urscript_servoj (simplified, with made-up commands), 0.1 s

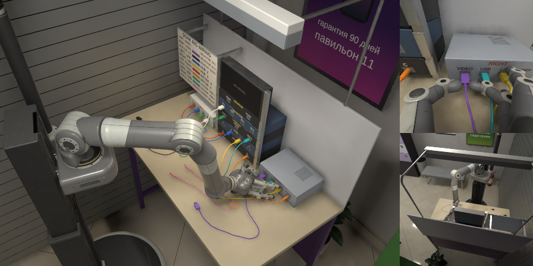R joints 30 79 15 93 -18 -61 96, 776 -90 44, 90 17 -39, 19 -98 2, 12, tips 0 -21 158, 30 94 177, 0 15 161, -30 95 176. Torso joints 954. Camera 147 -994 1338, 25 68 -69, 94 -35 0
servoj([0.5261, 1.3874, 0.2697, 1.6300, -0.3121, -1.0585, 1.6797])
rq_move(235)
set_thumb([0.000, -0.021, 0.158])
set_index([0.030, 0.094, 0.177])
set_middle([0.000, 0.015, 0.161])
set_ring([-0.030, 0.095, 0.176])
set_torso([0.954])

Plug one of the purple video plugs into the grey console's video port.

servoj([0.5115, 1.3955, 0.2728, 1.5968, -0.3135, -1.0375, 1.6822])
rq_move(255)
set_thumb([0.000, -0.007, 0.151])
set_middle([0.000, -0.007, 0.148])
